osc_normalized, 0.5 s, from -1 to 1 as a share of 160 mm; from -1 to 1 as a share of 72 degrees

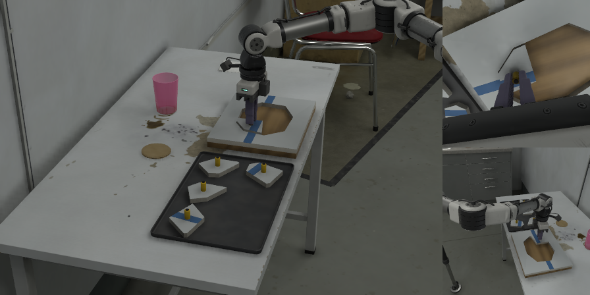R 815 67 806, 0 1 -100, 23 -97 0, 12. Base. Camera -168 1555 1701, 52 -71 -48, -81 -59 0

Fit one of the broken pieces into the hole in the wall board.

[0.002, 0.010, -0.034, 0.000, 0.000, 0.000, 0.42, 0.000, 0.000, 0.000]
